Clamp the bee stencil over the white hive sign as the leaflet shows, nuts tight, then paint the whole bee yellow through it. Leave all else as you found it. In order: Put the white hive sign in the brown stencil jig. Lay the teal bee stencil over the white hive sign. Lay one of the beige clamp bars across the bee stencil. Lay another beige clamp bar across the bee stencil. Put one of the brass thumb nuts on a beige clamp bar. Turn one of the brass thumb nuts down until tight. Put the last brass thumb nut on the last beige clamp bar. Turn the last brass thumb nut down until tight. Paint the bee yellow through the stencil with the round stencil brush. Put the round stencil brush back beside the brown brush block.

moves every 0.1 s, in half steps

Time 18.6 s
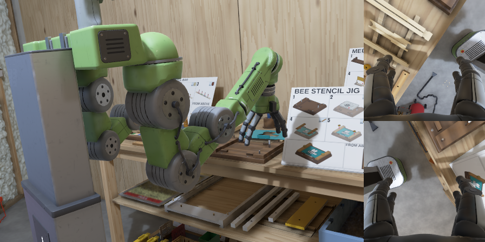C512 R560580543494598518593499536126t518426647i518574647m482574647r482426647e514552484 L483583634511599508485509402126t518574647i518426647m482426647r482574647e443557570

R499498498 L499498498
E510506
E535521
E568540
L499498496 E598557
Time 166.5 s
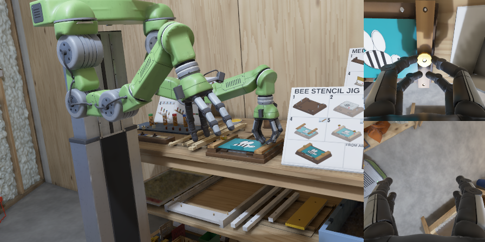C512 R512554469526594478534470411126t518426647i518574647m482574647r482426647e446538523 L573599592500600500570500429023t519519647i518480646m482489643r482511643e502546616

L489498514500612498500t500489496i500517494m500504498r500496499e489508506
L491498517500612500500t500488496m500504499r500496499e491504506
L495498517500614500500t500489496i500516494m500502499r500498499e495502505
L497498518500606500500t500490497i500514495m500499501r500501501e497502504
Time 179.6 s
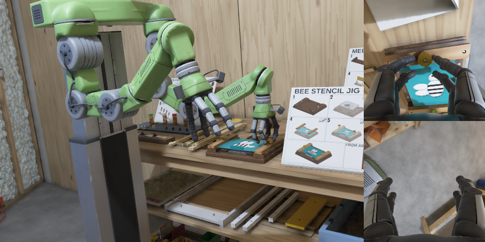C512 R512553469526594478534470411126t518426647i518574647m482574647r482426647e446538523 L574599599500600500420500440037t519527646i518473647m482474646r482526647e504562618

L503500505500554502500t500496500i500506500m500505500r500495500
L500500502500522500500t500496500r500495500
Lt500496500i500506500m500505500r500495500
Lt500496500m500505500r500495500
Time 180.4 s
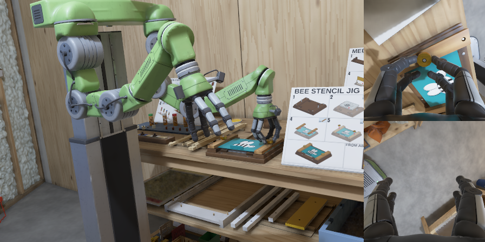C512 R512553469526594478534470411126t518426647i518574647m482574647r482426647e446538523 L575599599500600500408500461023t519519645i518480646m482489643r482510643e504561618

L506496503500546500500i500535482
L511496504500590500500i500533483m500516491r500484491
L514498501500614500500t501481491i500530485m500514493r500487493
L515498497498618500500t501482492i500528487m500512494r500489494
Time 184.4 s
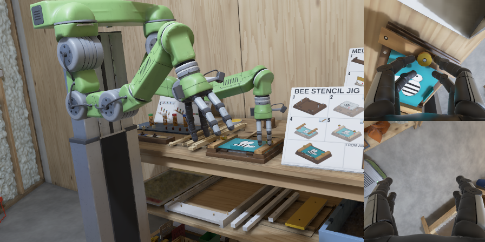C512 R512553469526594478534470411126t518426647i518574647m482574647r482426647e446538523 L572599596500600500488500401037t518526647i518473647m482475646r482525646e499543618

L499498484500390500500
L503498484500386500500
L505498485500384500500
L509498487500384500500
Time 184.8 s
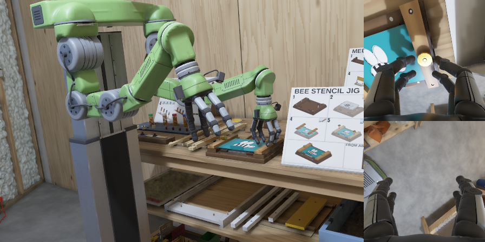C512 R512553469526594478534470411126t518426647i518574647m482574647r482426647e446538523 L573599592500600500564500423037t518527647i518473647m482474646r482526646e500547617

L512498490500386500500
L514498492500386500500
L513498494500386500500
L515498499500386500500
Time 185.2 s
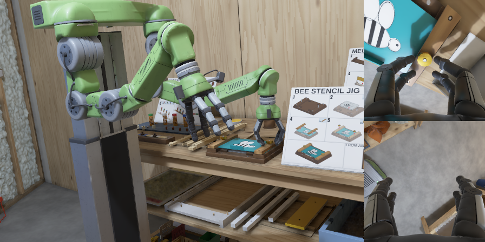C512 R512553469526594478534470411126t518426647i518574647m482574647r482426647e446538523 L576599591500600500600500494037t518527647i518473647m482474646r482526646e504551615

L516498503500386500500
L515498505500386500500
L513500509500384498500
L510500512500384498500
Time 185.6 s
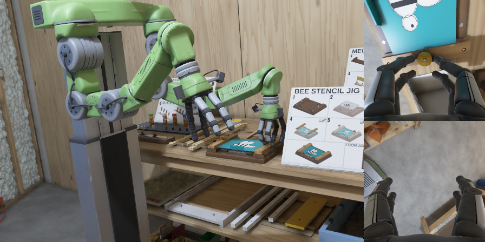C512 R512553469526594478534470411126t518426647i518574647m482574647r482426647e446538523 L580599592500600500572500569037t518527647i518473647m482474646r482526646e508555615

L507498516500386500500
L507498518500386500500
L503498517500386500500
L499498518500384500500e501506504
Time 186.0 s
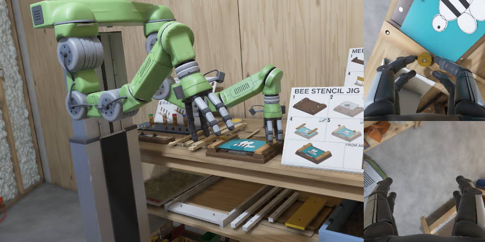C512 R512553469526594478534470411126t518426647i518574647m482574647r482426647e446538523 L581599595500600500498500600037t518527647i518473647m482474646r482526646e510559615

L495498517500386500500e495500505
L491498517500386500500e491500506
L487500516500386500500e491504506
L485498513500386500500e489500506
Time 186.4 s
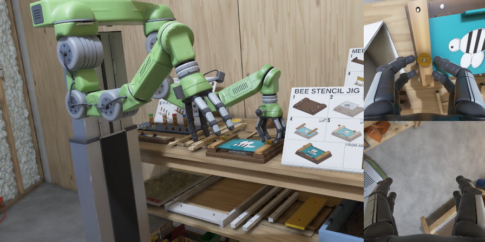C512 R512553469526594478534470411126t518426647i518574647m482574647r482426647e446538523 L579599598500600500426500567037t518527647i518473647m482474646r482526646e509559617

L484500511500384500500e489500506
L482498507500384500500e487500504
L481500502500386500500e487504504
L480498498500386500500e487510502
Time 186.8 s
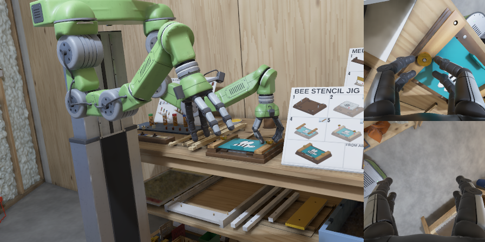C512 R512553469526594478534470411126t518426647i518574647m482574647r482426647e446538523 L576599600500600500400500491037t518527647i518473647m482474646r482526646e505559618

Re502500498 L481500494500384500500e492516500
L483502495500392500500
L489500496500430500500
hold
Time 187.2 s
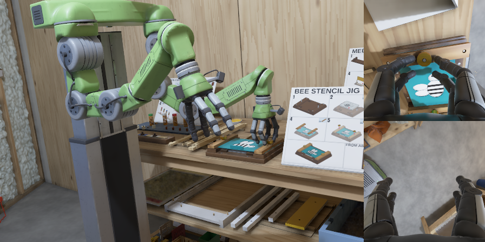C512 R512553469526594478534470411126t518426647i518574647m482574647r482426647e446538523 L573599598500600500424500435037t518527647i518473647m482474646r482526646e504563618

hold
hold
Lt500494500i500505500m500505500r500496501
hold
Lt500494499i500505500m500505500r500496500
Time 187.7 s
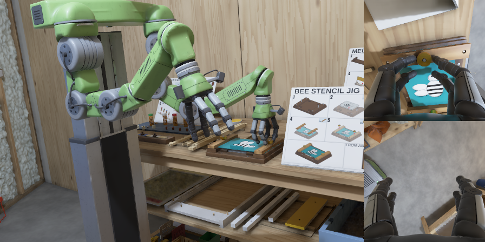C512 R512553469526594478534470411126t518426647i518574647m482574647r482426647e446538523 L573599598500600500424500435030t518522647i518476647m482477647r482524647e504563618

Lt500496500i500505500m500505500r500494500
Lt500494498i500508498m500507498r500491497
Lt500483493i500524490m500523490r500476490
Lt500473486i500537480m500535481r500465480
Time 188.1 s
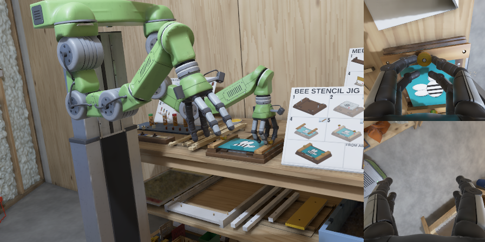C512 R512553469526594478534470411126t518426647i518574647m482574647r482426647e446538523 L573599599500600500424500435023t518519646i518480646m482487644r482512644e504563618

Lt500476488i500534482m500526486r500475486
L502498502500524500500t500478491i500531486m500515493r500485493
L507496507500568500500t500481493i500527489m500511496r500489496
L513496509500600500500t500483494i500524490m500508497r500492497
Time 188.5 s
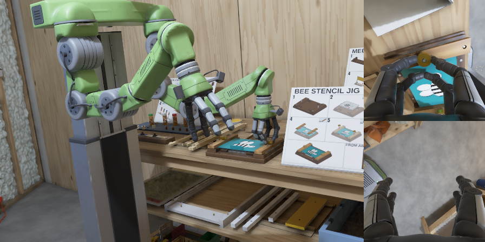C512 R512553469526594478534470411126t518426647i518574647m482574647r482426647e446538523 L574599599499600500412500453022t518518646i518480646m482494641r482505641e504562618

L517498505498612500500t500485495i500521492m500506498r500494498
L516498501498614500500t500489496i500516494m500502499r500499499
L516498499500616498500t500491497i500512496m500498501r500502501
L515498495500616498500t500493498i500509498m500495502r500505502
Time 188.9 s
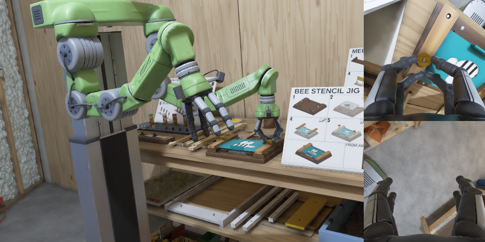C512 R512553469526594478534470411126t518426647i518574647m482574647r482426647e446538523 L578599600499600500405499531022t518519647i518480646m482493642r482507642e506558617

L514498492500616498500t500495498i500507498m500493502r500506502
L511498488500614500500t500495499i500505499m500493503r500507503e511476496
L509498485500614500500t500496499i500504499m500494502r500506502
L505498485498614500500t500495498i500506498m500498501r500502501
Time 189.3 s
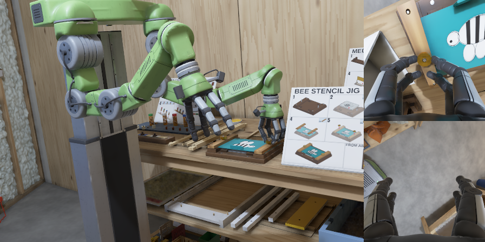C512 R512553469527594478534470411126t518426647i518574647m482574647r482426647e446537523 L581599597499600501458499591024t518520647i518479647m482486645r482514645e508553616

L501500484498614500500
L497500483500616500500
L493498482500616498500t500493498i500510497m500504499r500497499
L491498484500614498500t500491497i500513496m500507497r500493497
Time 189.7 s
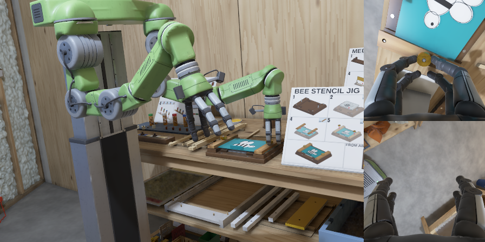C512 R512553469526594478534470411126t518426647i518574647m482574647r482426647e446537523 L581599594500600500539500592023t518519647i518479647m482486645r482514645e508550615

L488498488500614500500t500490497i500514496m500507497r500493497
L484498489500614500500t500491497i500512496m500504498r500496498
L483498493500616500500t500493498i500511497m500499501r500501501
L480498496500616500500t500495498i500508498m500496502r500504502
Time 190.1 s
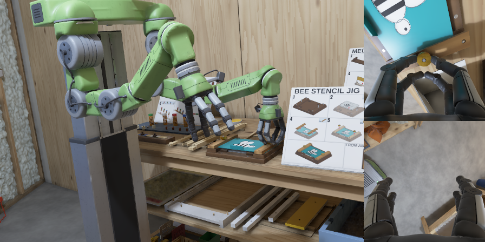C512 R512553469526594478534470411126t518426647i518574647m482574647r482426647e446537523 L578599591500600500594500534023t519518647i518479647m482492643r482508643e506547615

L480498498500614500500t500496498i500506498m500494502r500506502
L479498502500614500500t500497499i500505499m500494502r500506502e485500503
L480498506500614500500i500504499m500495501e487508506
L484500509500616500500t500493498i500508498m500501500r500499500e489510506
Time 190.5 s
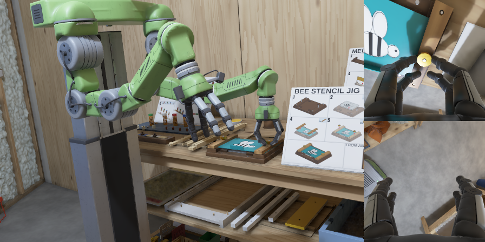C512 R512554469526594478534470411126t518426647i518574647m482574647r482426647e446538523 L575599591500600500589500455024t519520647i518479647m482485645r482514645e502547616

L486500511500616500500t500490497i500513496m500507498r500493498e489504506
L487498516500614500500m500508497r500492497e491502506
L488498518500614500500m500505498r500495498e493504507
L494498519500616500500t500493497i501509497m500499500r500501500e495502505
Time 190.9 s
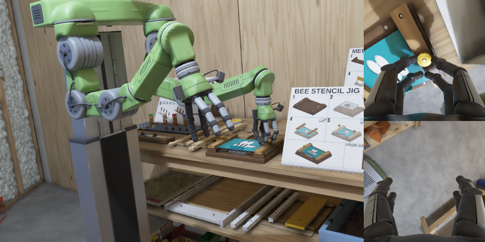C512 R512553469526594478534470411126t518426647i518574647m482574647r482426647e446537523 L572599594500600500528500404023t519519647i518480647m482492643r482508643e500547618

L497498518500616500500t500494498i501507498m500495502r500505502e499502504
L499498516500592500500t500495498i501505498m500494502r500506502e502498502
L498500508500546500500t499496499i501505499m500494502r500506502e502498500
Lt500498499i500502499m500499500r500501500e502498498
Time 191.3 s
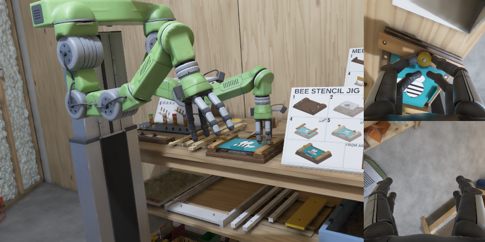C512 R512553469526594478534470411126t518426647i518574647m482574647r482426647e446537523 L572599596500600500467500405024t519519647i518480647m482486645r482513645e499547618

Lt500499500i500500501m500503499r500497499
L498498502500500500500t500501500i500499500m500503499r500497499
Lt500502500i500499500m500501499r500499499
Lt500502500i500498500m500499500r500501500
Lt500503500i500497500m500497500r500503500
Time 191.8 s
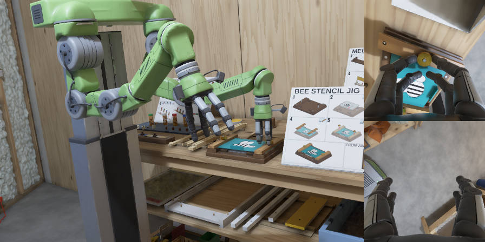C512 R512553469526594478534470411126t518426647i518574647m482574647r482426647e446537523 L572599597500600500467500406028t519522647i518478647m482488644r482511644e499547618

Lt500506500i500494500m500490502r500511502
Lt500504500i500496500m500489502r500512502
Lm500490502r500511502
Li500500499m500494501
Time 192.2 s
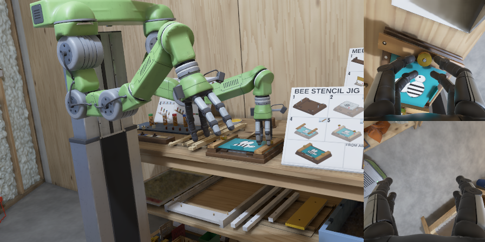C512 R512553469526594478534470411126t518426647i518574647m482574647r482426647e446537523 L572599597500600500467500406037t519526647i518473647m482478646r482522646e499547618

Lm500496501r500504501
hold
L499498496500474500500
L498496489500428500500
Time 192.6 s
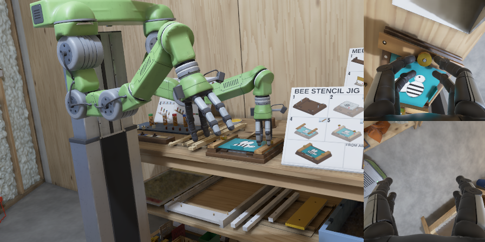C512 R512553469526594478534470411126t518426647i518574647m482574647r482426647e446537523 L572599596500600500473500404037t519526647i518474646m482474647r482526647e499548618

L499496484500392500500
L501498484500380500500
L505498483500378500500
L509498485500378500500
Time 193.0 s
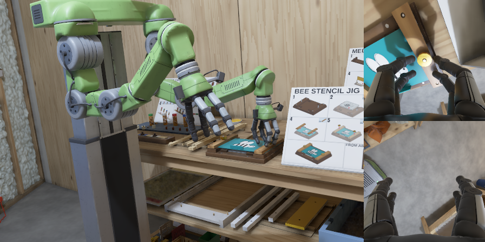C512 R512553469526594478534470411126t518426647i518574647m482574647r482426647e446537523 L573599593500600500551500414037t519526647i518474646m482474647r482526647e501552617

L512498488500378500500
L514498492500378500500
L515498495500380500500
L516498499500380500500
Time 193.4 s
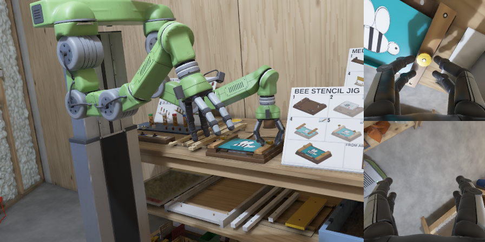C512 R512553469526594478534470411126t518426647i518574647m482574647r482426647e446537523 L576599591500600500599500484037t519526647i518474646m482474647r482526647e506555615

L516498503500378500500
L515498509500378500500
L514498513500378500500
L511498514500378500500e514508501
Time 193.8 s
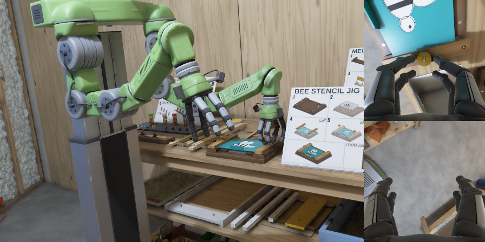C512 R512553469526594478534470411126t518426647i518574647m482574647r482426647e446537523 L580599592500600500576500565037t519526647i518474646m482474647r482526647e510559615

L507498516500378500500e508502502
L504500519500378500500e503500505
L500500520500378500500e501500506
L496498520500380500500e497500506
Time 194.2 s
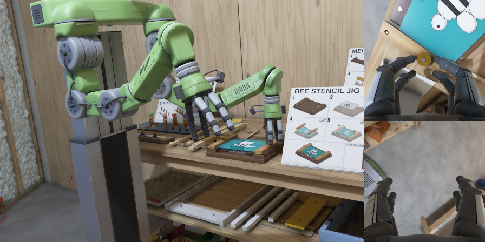C512 R512553469526594478534470411126t518426647i518574647m482574647r482426647e446537523 L581599596500600500499500600037t519526647i518474646m482474647r482526647e510559616

L491498517500378500500e495500505
L489498516500378500500e491500506
Re500502498 L485498513500378500500e487496506
L482498511500380500500
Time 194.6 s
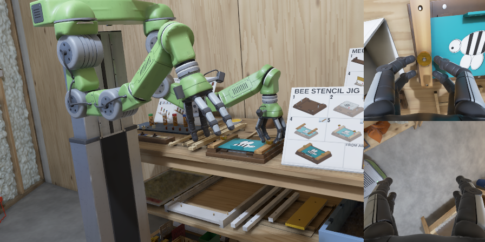C512 R512553469526594478534470411126t518426647i518574647m482574647r482426647e446537523 L579599599500600500422500563037t519526647i518474646m482474647r482526647e508559617

L478500506500380500500
L479502504500378500500
L484500501500404500500
L492500500500450502500
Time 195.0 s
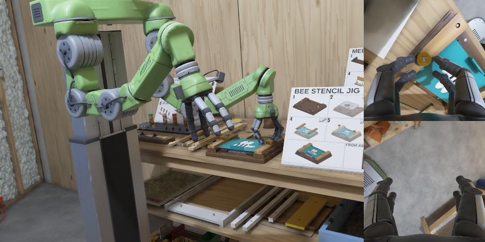C512 R512553469526594478534470411126t518426647i518574647m482574647r482426647e446537523 L576599600500600500401500488037t519526647i518474646m482474647r482526647e505563618

hold
hold
hold
Lt500494500i500504501m500505500r500495500
hold
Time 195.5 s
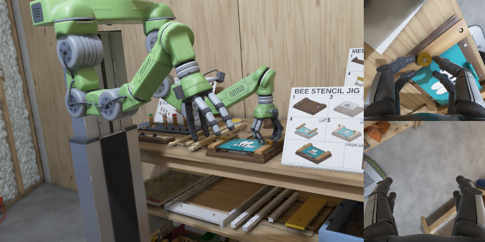C512 R512553469526594478534470411126t518426647i518574647m482574647r482426647e446537523 L576599600499600500402499481035t519525647i518474646m482475647r482526647e506563618

Lt500494500i500505500m500505500r500495500
Lt500498500i500506500m500505500r500495500
Lt500495498i500506498m500505498r500495498
Lt500486494i500518493m500517493r500483493
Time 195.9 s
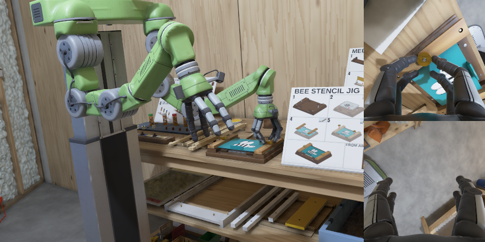C512 R512553469526594478534470411126t518426647i518574647m482574647r482426647e446537523 L576599600499600500402499482027t519521647i518478647m482481646r482519646e506563618

Lt500478490i500528486m500526487r500474487
Li500529487m500523489r500477489
L502498500500526498500t500478491m500514494r500486494
L510496500500570498500t500480492i500527489m500511496r500489496
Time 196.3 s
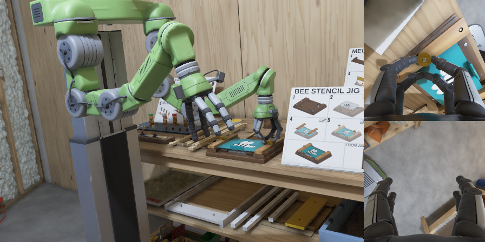C512 R512553469526594478534470411126t518426647i518574647m482574647r482426647e446537523 L576600600500600500401500488023t519519646i518480646m482495641r482506640e506563618

L515496499500604500500t500481493i500525490m500509497r500491497
L515496495500618500500t500484494i500522491m500507497r500493497
L514498492500620500500t500486495i500519493m500504498r500496498
L512498488500620500500t499489496i500516495m500501500r500499500
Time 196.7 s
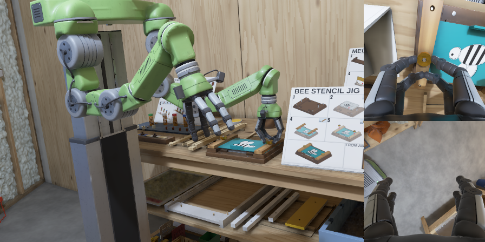C512 R512553469526594478534470411126t518426647i518574647m482574647r482426647e446537523 L579600599499600501422499562023t519519646i518480646m482494642r482506642e508559617

L509498485498618500500t499491497i500512496m500498501r500503501
L505498485498618500500t500492498i500510497m500496502r500504502
L501498484498620498500t500493498i500509498m500495502r500505502
L500498482500620498500t500494498i500508498r500505502
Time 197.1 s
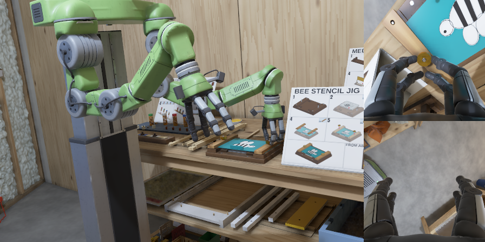C512 R512553469526594478534470411126t518426647i518574647m482574647r482426647e446537523 L581600596500600500495500600024t518519647i518479647m482491644r482510644e509556616

L493498482500618500500t500495498i500507498m500496501r500504501
L491498484500620500500i500506498m500496501r500504501
L487498485500620500500i500507498m500498501r500502501
L484498487500618498500t500492498i500511497m500502499r500497499
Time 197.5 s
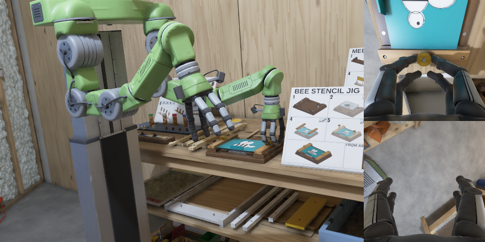C512 R512553469526594478534470411126t518426647i518574647m482574647r482426647e446537523 L580600592500600501572500569025t519519647i518478647m482486645r482514645e508552615

L482498490498620500500t500489496i500517494m500508496r500492496
L478498496500618500500t500488496m500509496r500491496
L480498500500620500500t500489496i500515495m500505498r500495498
L479498502500620500500t500490497i500513496m500500501r500500501
